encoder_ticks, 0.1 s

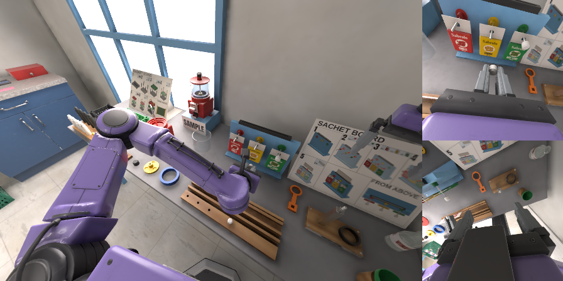R joints 156 52 48 97 82 126 -164, 451 -299 346, 0 0 -100, -46 -89 0, 94. L joints 106 25 72 130 6 95 75, 471 -19 163, 83 -21 -53, -24 -97 0, 18. Torso joints 691. Base. Camera 129 25 608, 69 22 -69, 30 -95 0
3819,2639,2594,3149,2982,3486,186,94,3254,2331,2872,3524,2118,3127,2906,18,691,0,0,2048

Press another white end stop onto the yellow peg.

3819,2639,2594,3148,2982,3486,186,94,3246,2314,2770,3486,1855,3138,3003,0,691,0,0,2048
